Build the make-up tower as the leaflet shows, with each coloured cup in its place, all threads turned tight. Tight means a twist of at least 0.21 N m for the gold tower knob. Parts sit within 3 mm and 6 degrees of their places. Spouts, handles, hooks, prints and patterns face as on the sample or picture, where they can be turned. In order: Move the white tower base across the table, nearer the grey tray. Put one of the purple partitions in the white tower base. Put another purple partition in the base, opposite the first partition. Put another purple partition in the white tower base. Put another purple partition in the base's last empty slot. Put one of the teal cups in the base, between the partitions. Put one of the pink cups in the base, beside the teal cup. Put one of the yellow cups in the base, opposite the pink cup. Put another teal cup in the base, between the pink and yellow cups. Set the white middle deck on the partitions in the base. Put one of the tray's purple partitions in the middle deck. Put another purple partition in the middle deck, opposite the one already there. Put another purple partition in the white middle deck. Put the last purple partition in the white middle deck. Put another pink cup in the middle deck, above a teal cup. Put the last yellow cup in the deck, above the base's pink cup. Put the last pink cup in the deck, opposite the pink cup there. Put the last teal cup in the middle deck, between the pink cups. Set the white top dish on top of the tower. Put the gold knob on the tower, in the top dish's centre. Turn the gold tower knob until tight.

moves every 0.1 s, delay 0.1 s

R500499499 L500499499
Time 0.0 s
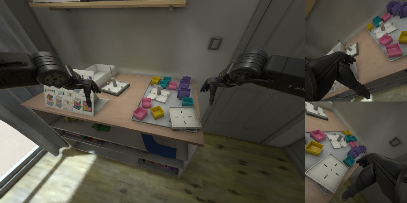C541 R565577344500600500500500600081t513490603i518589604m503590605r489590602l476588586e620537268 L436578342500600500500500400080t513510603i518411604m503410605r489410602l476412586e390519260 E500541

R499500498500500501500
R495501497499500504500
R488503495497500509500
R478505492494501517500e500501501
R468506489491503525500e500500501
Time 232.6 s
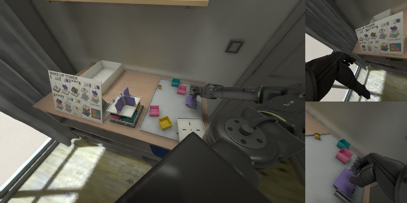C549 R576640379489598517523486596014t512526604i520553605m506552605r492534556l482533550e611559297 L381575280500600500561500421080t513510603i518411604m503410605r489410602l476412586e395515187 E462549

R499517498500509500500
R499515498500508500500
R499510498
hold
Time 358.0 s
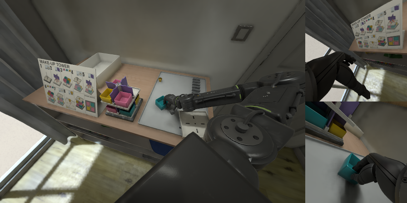C549 R525636357487597520450476583000t513533604i521542605m507544605r491536547l482535543e604560310 L381575279500600500561500421080t513510603i518411604m503410605r489410602l476412586e395515186 E462549

R501491499i495487493
R501484499
R500478499t504525488i495487494m497488493
R500478499
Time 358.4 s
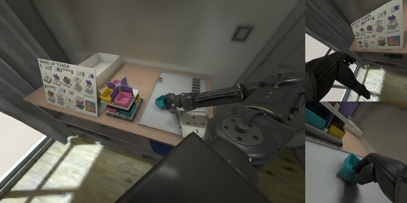C549 R525632357487597520450476583000t513533604i521542605m507544605r491536547l482535543e605559308 L381575279500600500561500421080t513510603i518411604m503410605r489410602l476412586e395515186 E462549

R500484499
hold
hold
hold
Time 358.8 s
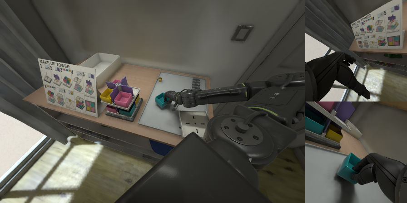C549 R525628357487597520450476583000t513533604i521541605m507543605r491536547l482535543e606558307 L381575280500600500561500421080t513510603i518411604m503410605r489410602l476412586e395515186 E462549

hold
R498497504500498500500t505525487m496488492
R495496510500496500500
R493495515500495500500
R493495515500495500500
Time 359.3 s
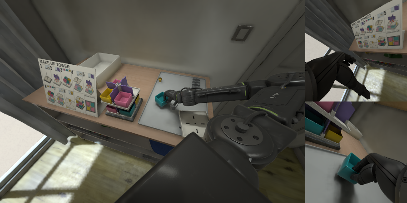C549 R523628359487597520447476581000t513533604i521542605m507543605r491536547l482535543e606558308 L381575280500600500561500421080t513510603i518411604m503410605r489410602l476412586e395515187 E462549

R495496511500496500500
hold
hold
hold
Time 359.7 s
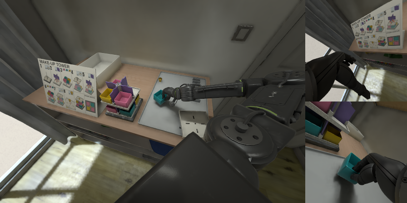C549 R522627362486597519444477580000t513533604i521542605m507543605r491536547l482535543e605558309 L381575279500600500561500421080t513510603i518411604m503410605r489410602l476412586e395515186 E462549

hold
R495491501500498500500
R489482504500497500500
R482468508501494500500
R477457511501492500500t506525488m497487492
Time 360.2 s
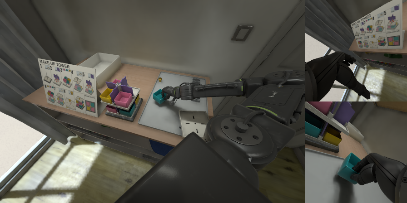C549 R520624363486597519442477578000t513533604i521542605m507543605r491536547l482535543e604558310 L381575279500600500561500421080t513510603i518411604m503410605r489410602l476412586e395515186 E462549

R472447512501489500500
R467443511501487500500
R460445506500484500500
R453451502500481499500i494486493m500489493
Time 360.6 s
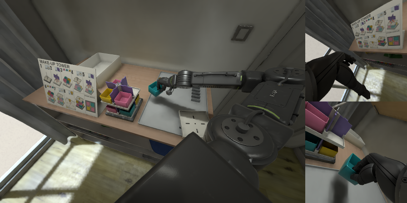C549 R511608367484597518433476571000t514532604i521542605m504543605r491536547l482535543e601558315 L381575279500600500561500421080t513510603i518411604m503410605r489410602l476412586e395515186 E462549

R448463498499479499500
R446476496498479499500e463499535 Le500499501
R450488496498481499500
R457495497499485499500
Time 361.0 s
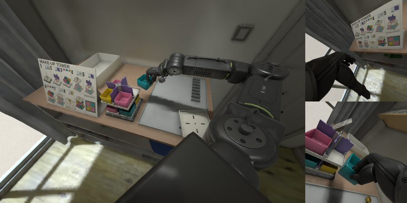C549 R494597367482598512419479555000t515532604i521542605m507542604r491536547l482535543e590558325 L381575279500600500561500421080t513510603i518411604m503410605r489410602l476412586e395515186 E462549

R468499497499489499500
R477500496499492499500 L501499498
R486499497500495500500
R493499498
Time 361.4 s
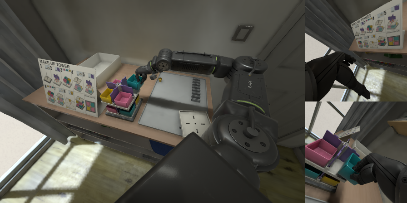C549 R484597366483598508412481544000t515532604i522542605m507542604r491536547l482535543e583558331 L381575279500600500561500421080t513510603i518411604m503410605r489410602l476412586e395515186 E462549

hold
hold
hold
R499500498500497499500t504526487m497490494
R496500497499494499500
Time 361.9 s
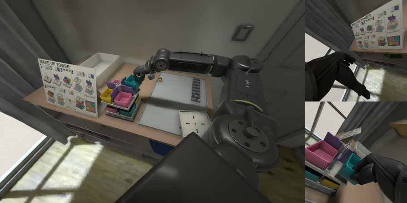C549 R482597366482598508412480543000t515532604i522542605m507542604r491536547l482535543e583558331 L381575279500600500561500421080t513510603i518411604m503410605r489410602l476412586e395515186 E462549

R494501497499492498500
R492503496499492498500
R492505495499494498500
R492506495
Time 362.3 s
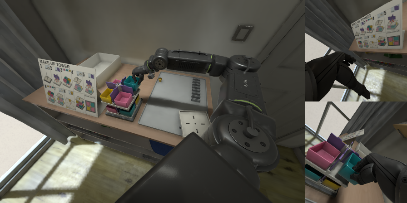C549 R480598365484598506408483536000t515532604i522542605m507543605r491536547l482535543e580558333 L381575279500600500561500421080t513510603i518411604m503410605r489410602l476412586e395515186 E462549

R494508495500498500500
R495509496
R497510497
R498510498
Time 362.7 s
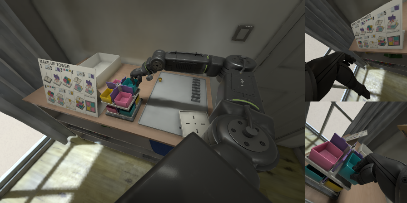C549 R478600364484599505407483533000t515532604i522542605m507543605r491536547l482535543e579559333 L381575279500600500561500421080t513510603i518411604m503410605r489410602l476412586e395515186 E462549

R498509498
R498509497
R498509497
R499510498
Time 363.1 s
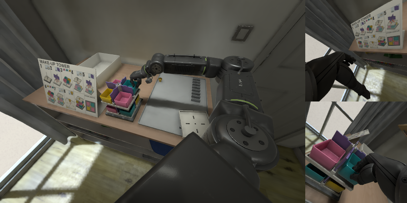C549 R478604364484599505407483533000t515532604i522542605m507543605r491536547l482535543e578560334 L381575279500600500561500421080t513510603i518411604m503410605r489410602l476412586e395515186 E462549

R500509499
R502508500
R502506499
hold
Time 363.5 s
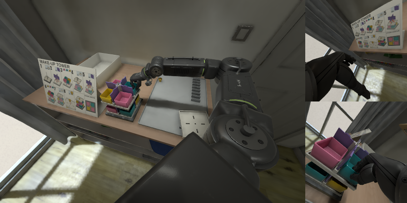C549 R477607364484599505407483533000t515532604i522542605m507543605r491536547l482535543e578561334 L381575279500600500561500421080t513510603i518411604m503410605r489410602l476412586e395515186 E462549

hold
hold
Rt504526487m497491495
hold
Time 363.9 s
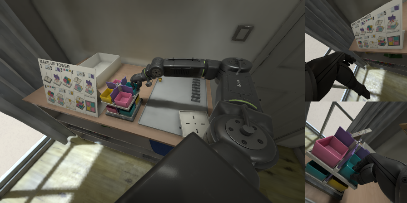C549 R478607364484599505407483533000t514532604i522542605m506543605r491536547l482535543e578561334 L381575279500600500561500421080t513510603i518411604m503410605r489410602l476412586e395515186 E462549

R501499499
hold
Rt504526487i494485492m503490494
hold
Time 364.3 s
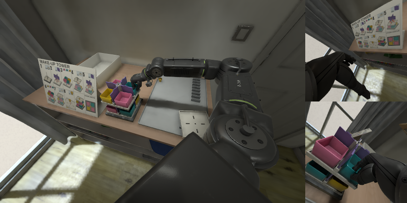C549 R478607364484599505407483533000t514532604i521542605m502543605r491536547l482535543e578561334 L381575279500600500561500421080t513510603i518411604m503410605r489410602l476412586e395515186 E462549

R501500500
hold
hold
hold
hold
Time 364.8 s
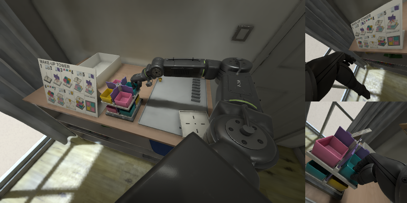C549 R478607364484599505407483533000t513533604i520542605m503543605r491536547l482535543e578561334 L381575279500600500561500421080t513510603i518411604m503410605r489410602l476412586e395515186 E462549

hold
hold
R501500499
hold
Rt503526487
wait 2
Rt501514495i498492497m501494497
R501501499t501500500i500499500m500499500
R501500499t500499500i500501500m500501500
Rt500498500i500501500m499502500
R500499499i500504500m499502499
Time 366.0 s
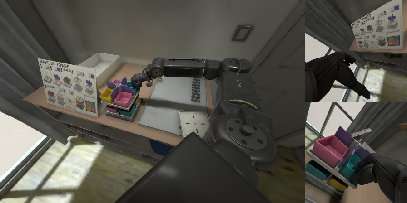C549 R478608364484599505407483533001t513530604i520543606m504544605r491536547l482535543e578561334 L381575279500600500561500421080t513510603i518411604m503410605r489410602l476412586e395515186 E462549

R500497499t500498500i500504500m499503500
R500490499t500493499i500510498m500508500r500499503l500498502
R500482499t500492500i501516499m501508501l500499502
R499474501500500499500t500495500i500512498m502507500r500498506l501498505
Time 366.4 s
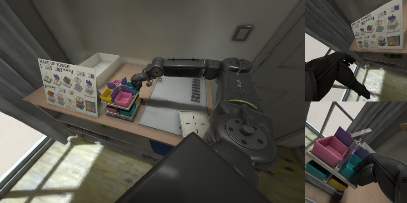C549 R478606364484599505407483533009t513526604i519546606m503549605r492535548l482534544e578560334 L381575279500600500561500421080t513510603i518411604m503410605r489410602l476412586e395515186 E462549

R495470504t500499500i500506500r500499503l500500503
R489469510500499498500l500500502e484489509
R483471515499498497500i500498501m501501500r500500502l500500501e476488512 Le500497502
R479473519499498496500l500500501
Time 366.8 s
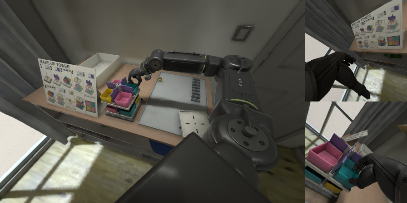C549 R476597366485599505407485533019t513523604i520556605m505554605r492534552l481534547e574558336 L381575279500600500561500421080t513510603i518411604m503410605r489410602l476412586e395515186 E462549

R477476519499498496500
R474482517500499497500r500500502l500500501
R472489514500499498500
R473496511l501500501
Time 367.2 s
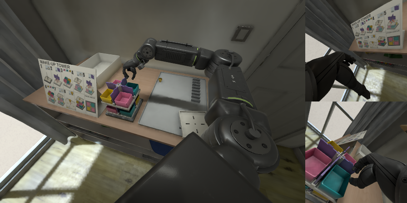C549 R468591372489599503406489531019t513523604i520554606m505555605r492534554l481533548e564555340 L381575279500600500561500421080t513510603i518411604m503410605r489410602l476412586e396515186 E462549

R477499508r500500501
R485500505
R493500502l500500501
hold
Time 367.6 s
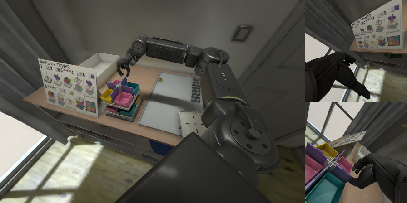C549 R461590375490599503405490531019t513523604i520554606m505555605r492534555l482533549e557555341 L381575279500600500561500421080t513510603i518411604m503410605r489410602l476412586e396515186 E462549

Rl500499501
hold
hold
R500506499
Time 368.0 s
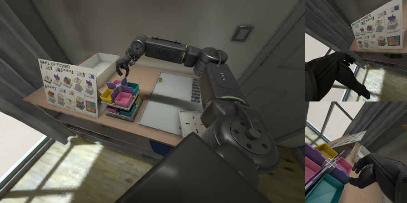C549 R461590375490599503405490531019t513523604i520554606m505555605r492534556l482533550e557555341 L381575279500600500561500421080t513510603i518411604m503410605r489410602l476412586e396515186 E462549

R500512499
R499517499
R498517500
R497513500
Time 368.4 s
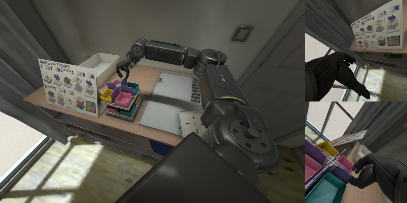C549 R460595375490599503405490531019t513523604i520554606m505555605r492534556l482533550e557557342 L381575279500600500561500421080t513510603i518411604m503410605r489410602l476412586e396515186 E462549

R496507500
R497502500
R497500500
hold
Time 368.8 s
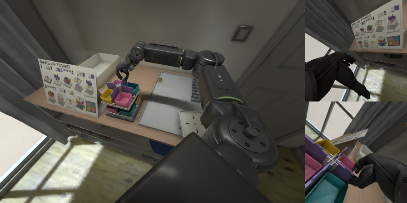C549 R459597376490599503405490531019t513523604i520554606m505555605r492534556l482533550e556558342 L381575279500600500561500421080t513510603i518411604m503410605r489410602l476412586e396515186 E462549

hold
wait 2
R500499499t500501501
R499499500
hold
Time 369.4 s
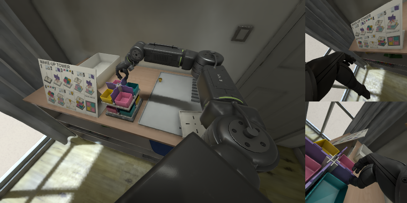C549 R459597376490599503405490531019t513523605i520554606m505555605r492534556l482533550e555558342 L381575279500600500561500421080t513510603i518411604m503410605r489410602l476412586e396515186 E462549

R500498499t499502500
R503497498
R505495497
R505489498e503493499 Le501500502
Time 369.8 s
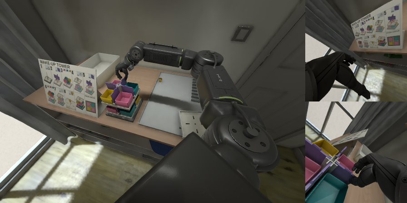C549 R459597376490599503405490531018t512524605i520554606m505555605r492534556l482533550e556558342 L381575279500600500561500421080t513510603i518411604m503410605r489410602l476412586e396515186 E462549

R503483498t500500499
R502480499
R501481499
R501487499
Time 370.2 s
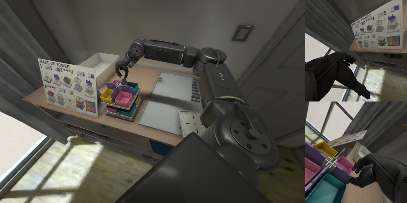C549 R460591375490599503405490531018t512525604i520554606m505555605r492534556l482533550e556555342 L381575279500600500561500421080t513510603i518411604m503410605r489410602l476412586e396515186 E462549

hold
hold
hold
hold
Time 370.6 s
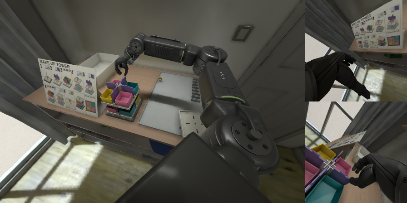C549 R460589375490599503405490531018t512524604i520554606m505555605r492534556l482533550e556554342 L381575279500600500561500421080t513510603i518411604m503410605r489410602l476412586e396515186 E462549

R501498499 L501498499
R501494499e499494500 L501494499e498496501
R501487499e499488500 L501487499e498490502
R500480499e499480500 L501480499e498481502
R500473498e498474500 L501473499e500474502
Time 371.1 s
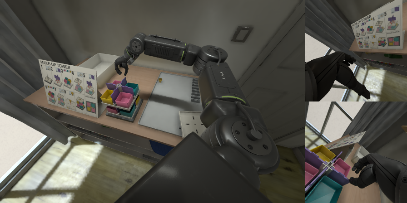C549 R460589375490599503405490531018t512524604i520554606m505555605r492534556l482533550e556554342 L381575279500600500561500421080t513510603i518411604m503410605r489410602l476412586e396515186 E462549

R500467498e498471500 L501467499e501471501
R501466499e498471500 L501466499e501471501
R501468499e498472500 L500468499e501472501
R501471499e498474500 L500472499e500473502
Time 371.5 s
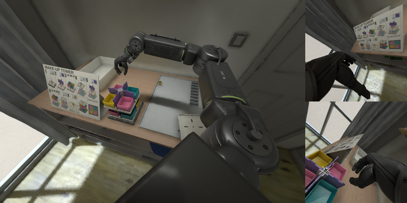C549 R460587375490599503405490531018t512524604i520554606m505555605r492534556l482533550e556553342 L381573279500600500561500421080t513510603i518411604m503410605r489410602l476412586e396515186 E462549

R501472499e498474500 L501473499e500473502
R501474499e499474500 L501474499e499473502
R501473499e499473500 L501472499e499472502
R501472499e498472500 L501472499e499472502
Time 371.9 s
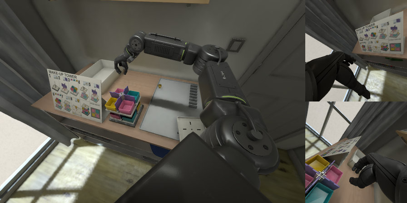C549 R460587375490599503405490531018t512524604i520554606m505555605r492534556l482533550e556553342 L381573279500600500561500421080t513510603i518411604m503410605r489410602l476412586e396515186 E462549

R500471499e498472500 L501471499e500472502
R500473499e498474500 L501473499e500473502
R500474499e498474500 L501474499e500474502
R501474499e499475500 L501475499e499474502
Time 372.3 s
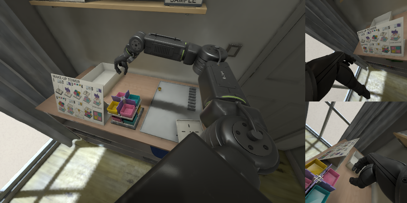C549 R460587375490599503405490531018t512524604i520554606m505555605r492534556l482533550e556553342 L381573279500600500561500421080t513510603i518411604m503410605r489410602l476412586e396515186 E462549

R501473499e499474500 L501473499e499473502
R501471499e499473500 L501472499e499472502
R501472499e498472500 L501471498e500472502
R501475499e499474500 L501475498e499473502
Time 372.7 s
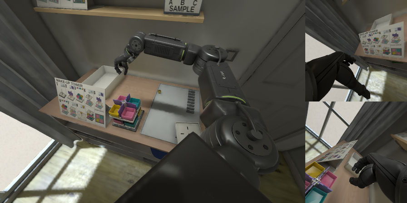C549 R460587375490599503405490531018t512524604i520554606m505555605r492534556l482533550e556553342 L381573279500600500561500421080t513510603i518411604m503410605r489410602l476412586e396515186 E462549

R501481499e499477500 L500481499e498476503
R501488499 L500488499
hold
hold
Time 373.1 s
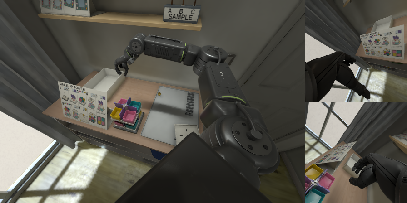C549 R460589375490599503405489531018t512524604i520554606m505555605r492534556l482533550e556554342 L381575279500600500561500421080t513510603i518411604m503410605r489410602l476412586e395515186 E462549

hold
R508505496500503499500i500499499m500499500
R517513494500505498500t501502500i500497500
R529525492499509497500t501509498i500494499m500496499r500500498l500501498
R538535491498511496500t501502500i500499500m500499500r500500499l501500500 L502499499
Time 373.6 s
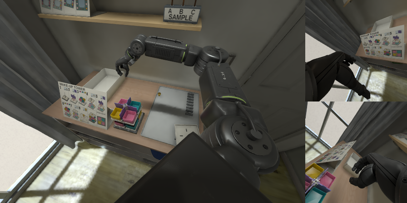C549 R463592375491600503406491534016t512525604i520553605m505554605r492534555l482533550e560555341 L381575279500600500561500421080t513510603i518411604m503410605r489410602l476412586e396515186 E462549

R545542491498513496500t500498501i500502500r500500501
R549547490497514495500r500500501l500500501
R550549489497516495500
R550550489497517495500t500499500
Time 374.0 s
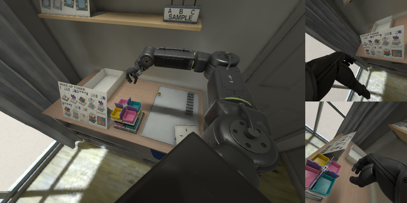C549 R477605372497600502412496547015t513525605i520553605m505553605r492534556l482533550e572559337 L381575279500600500561500421080t513510603i518411604m503410605r489410602l476412586e395515186 E462549

R550550488497518495500
R550549488497519495500
R552549487496520495500
R552548487496522496500
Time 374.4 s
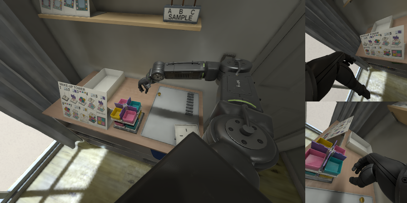C549 R493622369502600499424502564016t513525604i520554605m505553605r492534555l482533550e582562331 L381575279500600500561500421080t513510603i518411604m503410605r489410602l476412586e395515186 E462549

R553548486496523496500
R553547485496523496500
R554545484496523496500
R555544483496524497500
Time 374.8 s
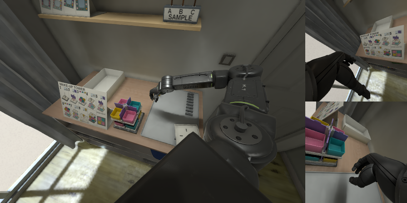C549 R510638364505600493442509581016t513525604i520554605m505553605r492534555l482533550e589564326 L381575279500600500561500421080t513510603i518411604m503410605r489410602l476412586e395515186 E462549

R556542482496524497500
R557541481496524498500
R558539481496524498500
R558538480496524498500
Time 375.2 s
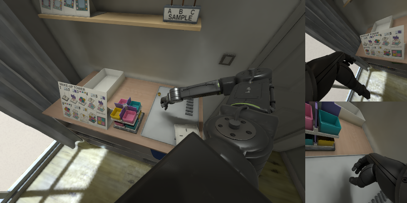C549 R528652359505599487466514593016t513525604i520554605m505553605r492534555l482533550e595564321 L381575279500600500561500421080t513510603i518411604m503410605r489410602l476412586e395515186 E462549

R559537479495523498500
R559536478495522499500
R558533478495520499500
R556530479496518499500
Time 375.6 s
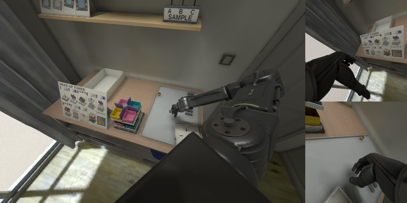C549 R547664352502598481491519598016t513525604i520554605m505553605r492534555l482533550e599563317 L381575279500600500561500421080t513510603i518411604m503410605r489410602l476412586e395515186 E462549

R548524482497514499500
R539518485497511499500
R529513488498508500500
R520509491498505500500
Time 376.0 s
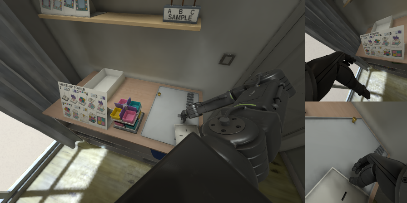C549 R562672346500597477507523597016t513525604i520554605m505553605r492534555l482533550e600562315 L381575279500600500561500421080t513510603i518411604m503410605r489410602l476412586e395515187 E462549

R512505494499503500500
hold
hold
hold
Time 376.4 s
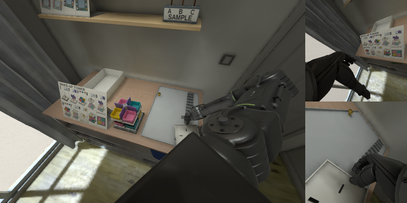C549 R566674345499597476510524596016t513525604i520554605m505553605r492534555l482533550e601562314 L381575280500600500561500421080t513510603i518411604m503410605r489410602l476412586e395515187 E462549

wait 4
R499499499
hold
hold
hold
R500505499
R501511498
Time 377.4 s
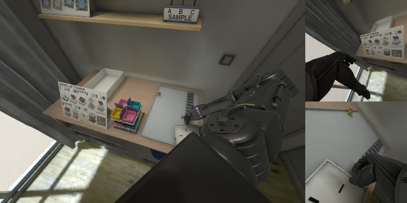C549 R566674345499597476510524596016t513525604i520554605m505553605r492534555l482533550e600562315 L381575279500600500561500421080t513510603i518411604m503410605r489410602l476412586e395515186 E462549

R501516498
R501517499
R500517499
R501515499
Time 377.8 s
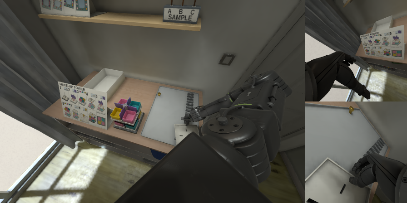C549 R566679345499597476510524596016t513525604i520554605m505553605r492534555l482533550e598566317 L381575280500600500561500421080t513510603i518411604m503410605r489410602l476412586e395515186 E462549

R500510498
hold
hold
hold
